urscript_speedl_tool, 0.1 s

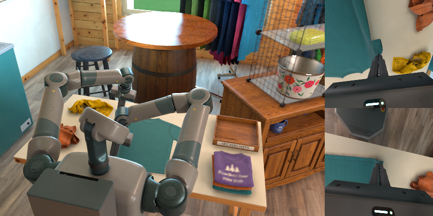R -217 1001 1072, -25 97 4, -96 -25 15, 4. L -215 944 1379, -19 97 15, -97 -22 13, 3. Base. Camera 1045, 1 55 83, 100 -2 0

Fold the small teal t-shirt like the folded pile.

speedl(in_tool([0.000, -0.027, -0.024, -0.24, 0.00, 0.00]), a=5) # right
rq_move(255) # right
speedl(in_tool([-0.007, -0.097, -0.060, -0.21, -0.10, -0.02]), a=5) # left
rq_move(255) # left
set_base([0.000, 0.000, 0.00])
